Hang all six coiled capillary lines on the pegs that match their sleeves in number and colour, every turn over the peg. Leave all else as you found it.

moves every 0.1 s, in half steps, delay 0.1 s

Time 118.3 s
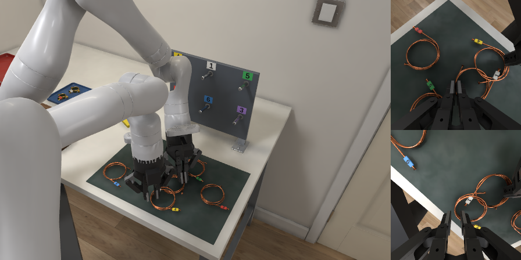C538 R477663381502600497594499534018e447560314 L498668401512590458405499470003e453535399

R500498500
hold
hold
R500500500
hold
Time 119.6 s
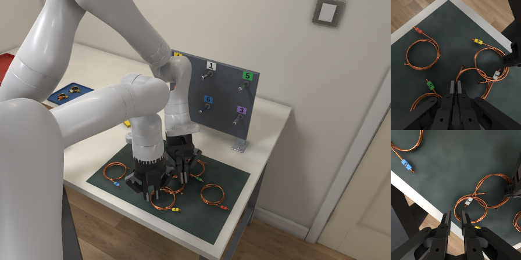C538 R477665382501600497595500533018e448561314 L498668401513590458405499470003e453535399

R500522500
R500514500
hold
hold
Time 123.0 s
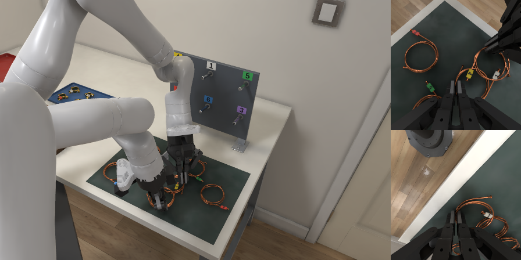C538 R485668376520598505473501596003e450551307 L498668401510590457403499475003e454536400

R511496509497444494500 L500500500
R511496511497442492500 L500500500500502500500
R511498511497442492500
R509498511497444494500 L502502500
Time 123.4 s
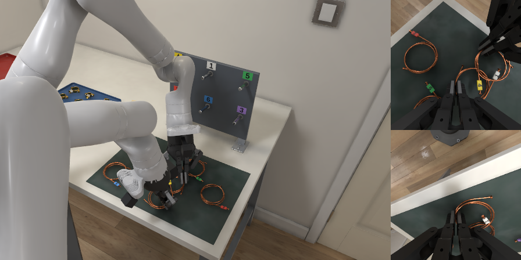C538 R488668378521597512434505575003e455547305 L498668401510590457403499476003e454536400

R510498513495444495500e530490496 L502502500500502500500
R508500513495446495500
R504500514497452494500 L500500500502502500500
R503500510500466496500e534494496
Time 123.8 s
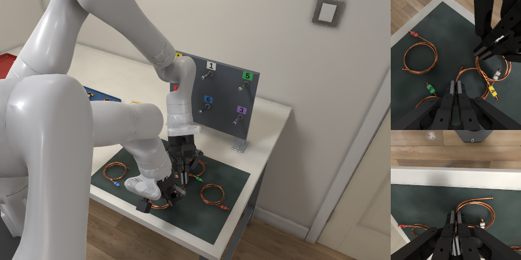C538 R490668381519597518410511541003e462545304 L498668401509590457403499477003e455536400

R500500504500482498500e528496497
R500498502500492500500
hold
hold
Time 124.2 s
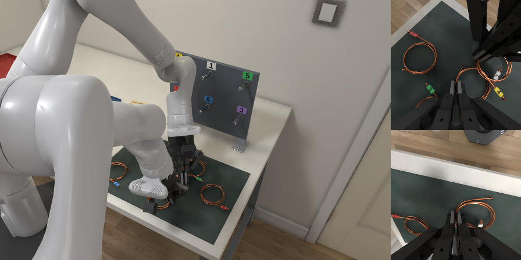C538 R490668382518596520405512529003e468544304 L498668401509590457403499478003e455536399

R500500500
hold
hold
hold
hold
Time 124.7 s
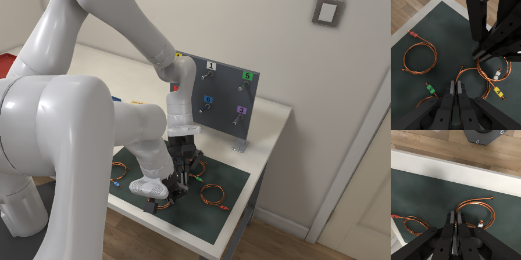C538 R490668382518596520405512529003e468544304 L498668401509590457403499478003e455536399

hold
hold
R500500500500500500515
hold
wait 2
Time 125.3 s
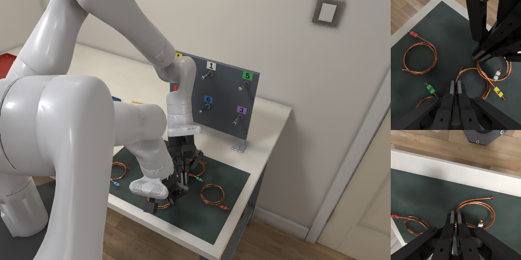C538 R490668382518596520405512529004e468544304 L498668401509590457403499478003e455536399

hold
hold
R500494498
R496480497e509490489
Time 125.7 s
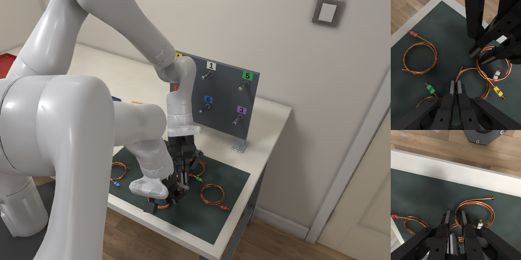C538 R490668382518596520405512529018e468544304 L498668401509590457403499478003e455536399

R493472495500506500500e512484484
R495474493500516502500e502486486
R497486488503530508500e491492491
R495494489505546511500
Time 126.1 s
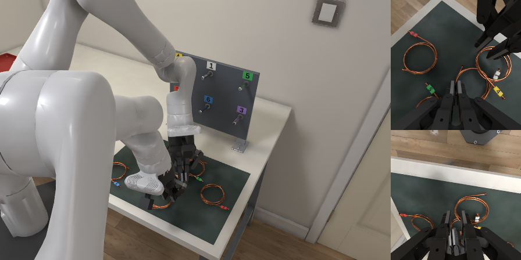C538 R489663381518596519408510537018e469541301 L498668401509590457403499478003e455536399

R490500485505556511500
R488500487505560511500
R491500489505562511500
R489502491503560512500
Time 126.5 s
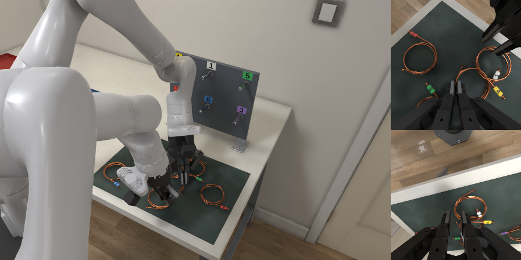C538 R487662378517597516432500573018e465541300 L498668401509590457403499478003e455536399

R485504492503558512500e475508507
R485502494503558512500e472508505
R485502496503560510500
R486500498503560510500
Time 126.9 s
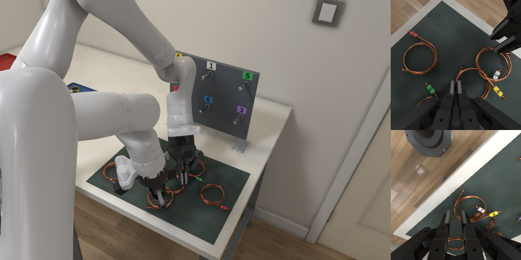C538 R484663376514598511472493596018e459542301 L498668401509590457403499478003e455536399

R482500500503558510500
R486502502501558508500
R484504504499556508500
R485500506501556508500e480520515
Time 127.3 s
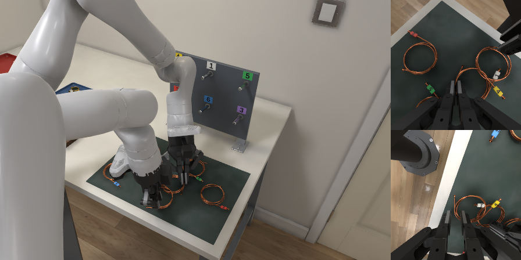C538 R480663376512599507518491598018e455545303 L498668401509590457403499478003e455536399

R487500508501564508500e464528516
R483502510499568508500e449544524
R486502514499570508500e443554527
R488502516499568508500e449560528
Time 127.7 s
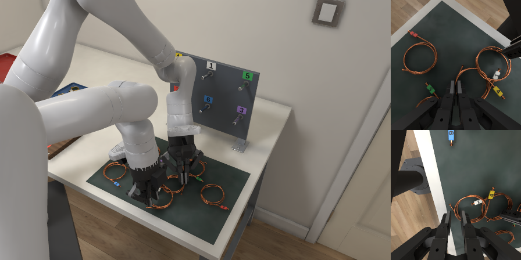C538 R477663378508600502563494577018e447552308 L498668401509590457403499478003e455536399

R488502518499566506500e459562529
R492502517499562506500e471562530
R494502517497558506500e481562530
R498502514497546504500
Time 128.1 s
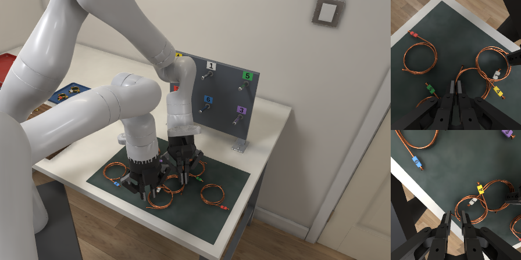C538 R475663382503600498593498537018e438565314 L498668401509590457403499478003e455536399

R499502508498530502500
R504502503500516500500
R502502502500506500500
hold
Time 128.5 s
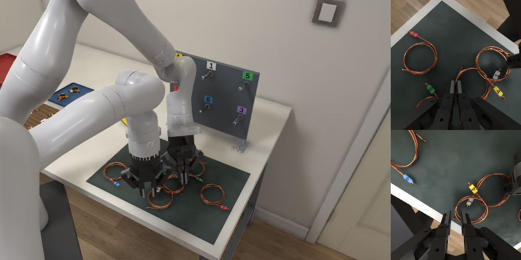C538 R474663384501600497599500517018e438571317 L498668401509590457403499478003e455536399

hold
hold
hold
R500506498500496500500
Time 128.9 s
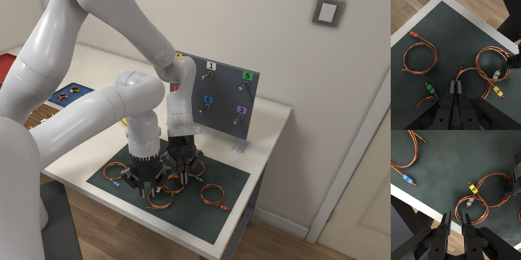C538 R474663384501600497599500517018e438571317 L498668401509590457403499478003e455536399

R502514498500492500500
R500524498
R500528498500498500482
R500520500
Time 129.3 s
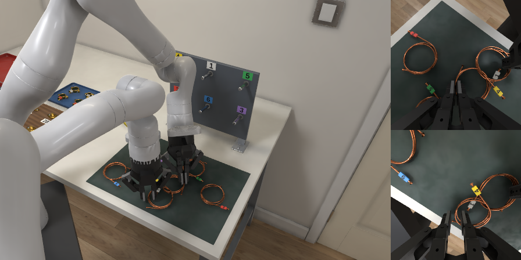C538 R474667383501600497598500521018e438572317 L498668401509590457403499478003e455536399

R500508500
R500502500
hold
hold
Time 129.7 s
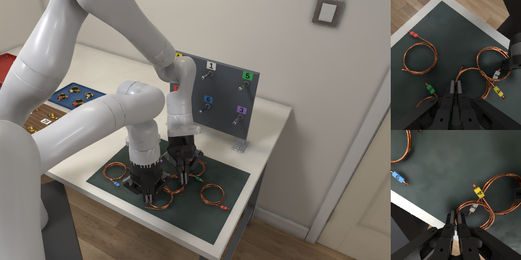C538 R474669383501600497598500521003e437573318 L498668401509590457403499478003e455536399

hold
hold
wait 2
R502500498500494500500
R502500496498484498500
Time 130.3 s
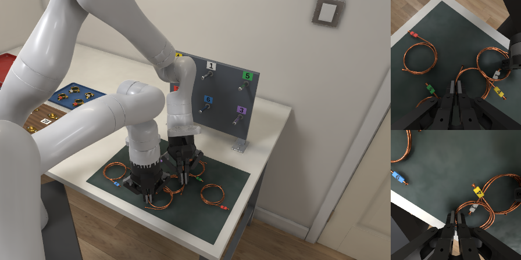C538 R474669383501600497598500521003e437573318 L498668401509590457403499478003e455536399

R501498492498470496500
R501498490495456495500
R503496490495450495500e485494492
R505498489495448493500
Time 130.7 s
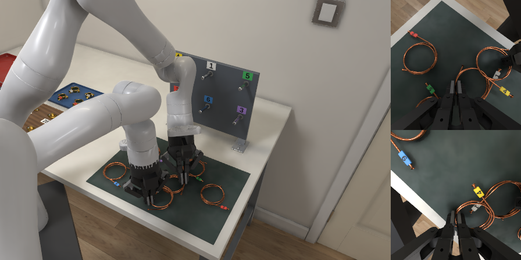C538 R475669381505600495589498546003e437571317 L498668401509590457403499478003e455536399

R507500489495448493500
R507500491495448493500
R507498491495448495500
R509500493495448495500e486486488 L500500500500502500500
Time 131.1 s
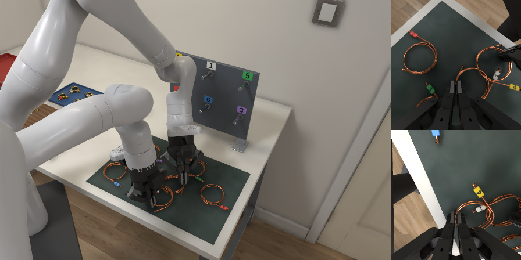C538 R477668379512599495563496577003e434569315 L498668401509590457402499478003e455536399

R511500495495448493500
R509500495495448493500
R512500497495448493500
R514498496495448493500
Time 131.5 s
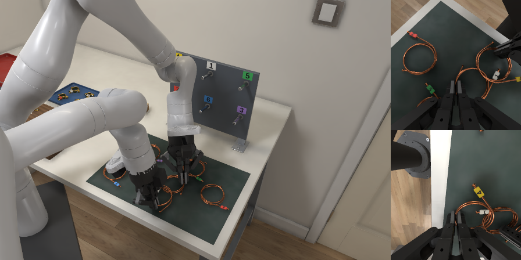C538 R479668378519598498527497596003e433566312 L498668401509590457402499479003e455536400

R512498499495448495500e496482486
R512498503495448495500e497484488
R511498505495448493500
R511496505495448493500
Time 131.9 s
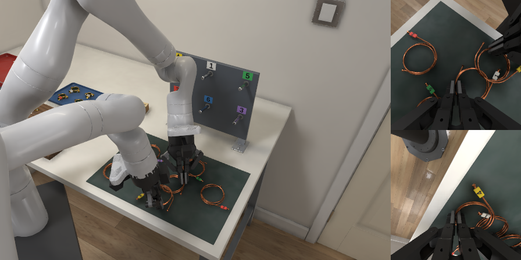C538 R482668377522597502492500600003e433562310 L498668401508590457402499479003e455536400

R511496505495448495500 L500500500500500500500
R513496507495448495500
R511496509495448495500e513480490
R509496511497448494500
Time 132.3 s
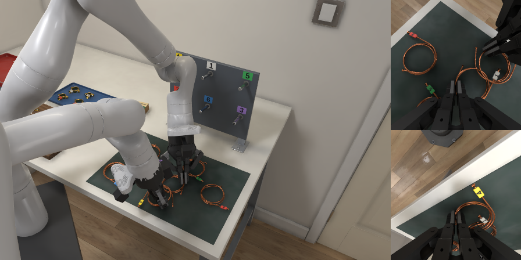C538 R485668379525596509449506586002e436557308 L498668401509590457402499479003e455536400

R509498511495448495500
R510496513495448493500
R510494513495450493500e537476494
R506496513495450495500e554472494
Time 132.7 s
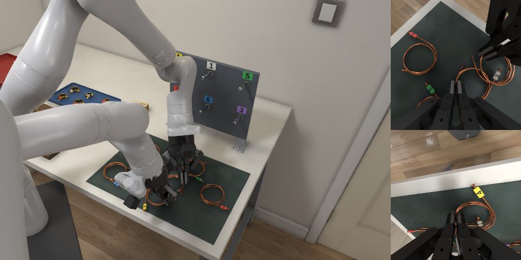C538 R487668381525596515420512559002e441553306 L498668401509590457402499479003e455536400

R506496515496452497500e562472495
R504496514498456496500e560478495 L500500500500502500500
R501496510498468496500e546484495
R501498506498482498500e528492497
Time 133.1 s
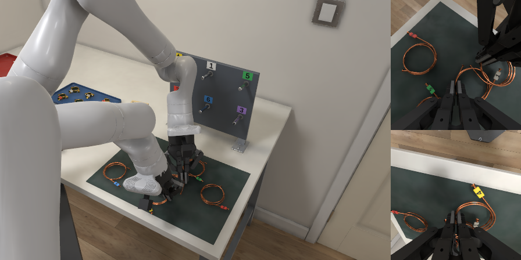C538 R488667384522595520405516528002e453547305 L498668401508590457402499480003e455536400

Re512496499
hold
hold
hold
hold
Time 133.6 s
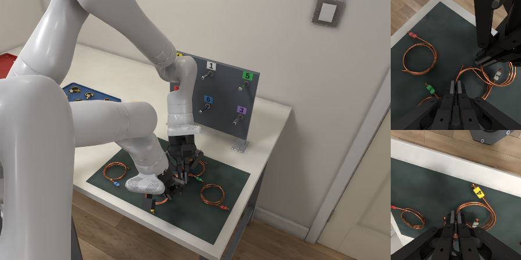C538 R488667385522595520404517523002e457546305 L498668401508590457402499480003e455536400

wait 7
R496498502502496500500
R491496505502494500500e508496499
R485496508500494500500e510498499
R485496510500494500500e510500501
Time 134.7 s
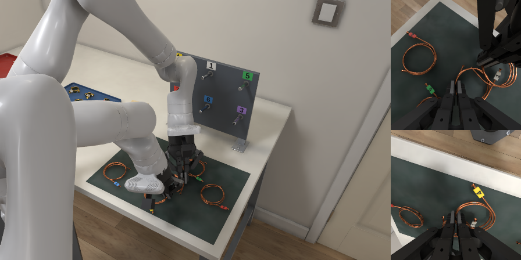C538 R487666386521595522404517520002e457546304 L498668401508590457402499480003e455536400

R489498507e510500501
R498500502500498500500e510500501
Re508500499
hold
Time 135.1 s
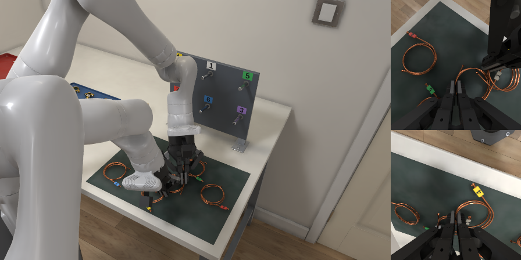C538 R485666387521595522403517518002e459546305 L498668401508590457402499480003e455536400

hold
hold
R495498491
R492498483e503488490
R489498477e510484485
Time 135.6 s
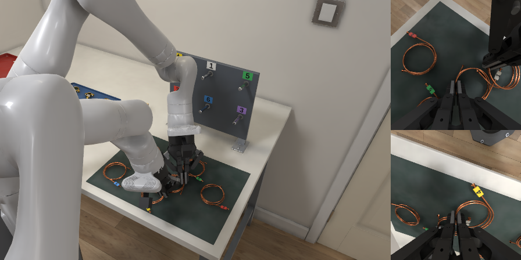C538 R485666385520595522403517518002e460545304 L498668401508590457402499480003e455536400

R491498473e512482484
R489498471e514482482
R489498471e514482482
R490498469e512484482
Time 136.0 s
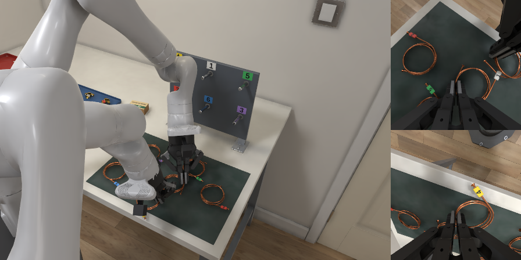C538 R482666380520595522403517518002e462541301 L498668401508590457402499480003e455536400

R490498471e504484483 L500500500500500500519
R489498479e499490488
R490502483e497494494
R497502490
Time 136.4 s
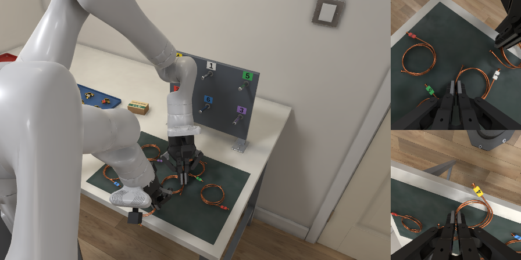C538 R480666374520595522403517518002e463538297 L498668401508590457402499480003e455536400

hold
hold
hold
hold
hold
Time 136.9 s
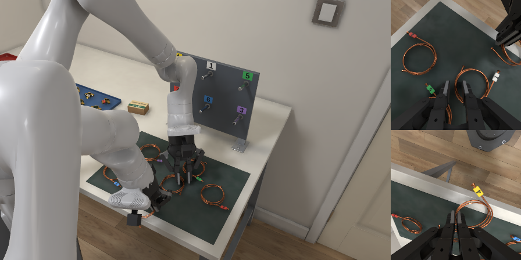C538 R480665374520595522403517518002e463537297 L498668401508590457402499480023e455536400

L500486500
L497472504500498500500
L482456514502494502500
R498498500 L459452525505490505500
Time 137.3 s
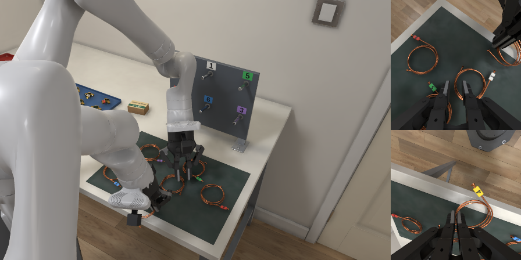C538 R480665374520595522403517518002e463537297 L497664401509590457402499479023e453535399

R498486500 L436452534509484505500
R500470502504502500500 L416460542511478507500
R501448512508504499500 L407462547513476509500
R501436524512506501500 L407464547513476510500
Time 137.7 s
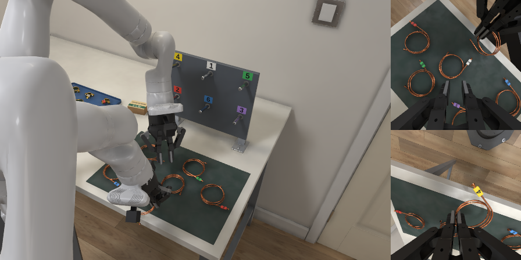C538 R480661374521595524403517519002e463536295 L482654410510593465406497465023e440525395

R498428555522508499500 L409466549511476511500
R501434578528512499500 L410466553513476509540
R501438591530512500500 L410466555513476509540
R503438592532512500500e472506503 L410466555511476511540
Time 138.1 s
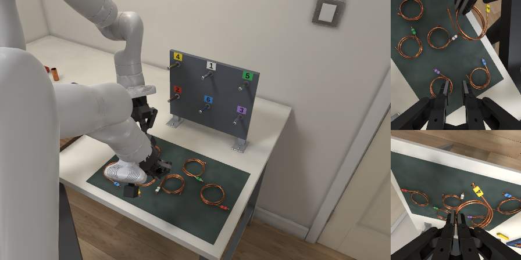C538 R480646387523589538405513529002e461532290 L462646421510596476415496447023e425518389

R501436595532514500500 L410468559511476511540
R499436593532514500500 L410468559513476510540
R501434593532512498500 L410468559513476510540
R501436591532512498500 L412468559511476511537
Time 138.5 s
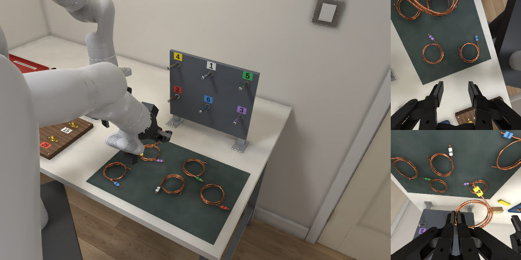C538 R481631408528578556409504540002e456535292 L442638433508599486427496432055e413514385

R499436593534514500500 L411468561511476511500
R501436593534514500500 L414468559513476509500
R505438592532512498500e456544533 L426472551511480509500
R507444590532512498500 L440478541509484507500
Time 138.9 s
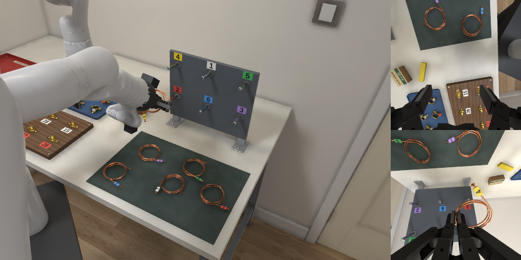C538 R481617428534563570413493549002e449541297 L423631446504600496441499420085e404512383

R513458579528512499500 L461486529507488505500
R518474562522508499500 L478492515
R517486544516506500500 L491498507500498504500
R513492527510504499500
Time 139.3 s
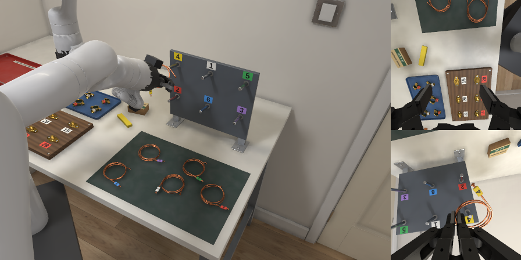C538 R484609444540550577417483554002e443551306 L415628451501600500446500416085e402512382

hold
R502502502502500500500
L500500500
hold
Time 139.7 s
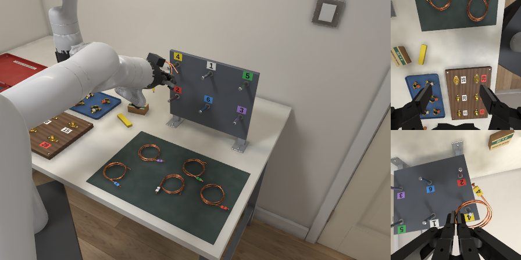C538 R485608447541547578418482554002e442554308 L415628451500600500447500415085e403512382

R500500500
hold
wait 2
R507504511
R513508525
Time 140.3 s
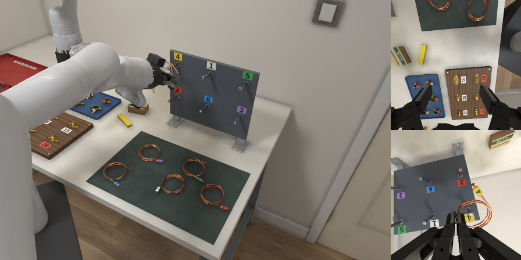C538 R485608447541547578418482554002e442554308 L415628451500600500447500415085e403512382

R523516538
R523516544
R520520536
R513522525
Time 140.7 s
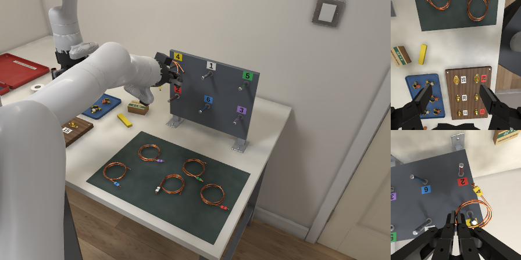C538 R490612455541547578418482554002e448561314 L415628451500600500447500415085e403512382

R506518513
R502512504502500500513
hold
hold
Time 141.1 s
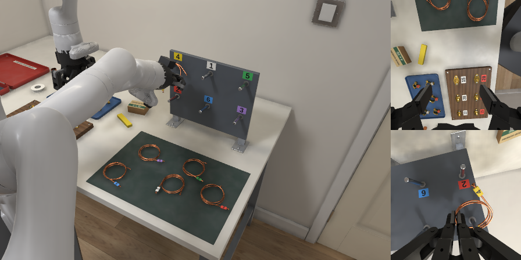C538 R491615457541547578418481554002e450566317 L415628451500600500447500415085e403512382

hold
R500502500
hold
hold
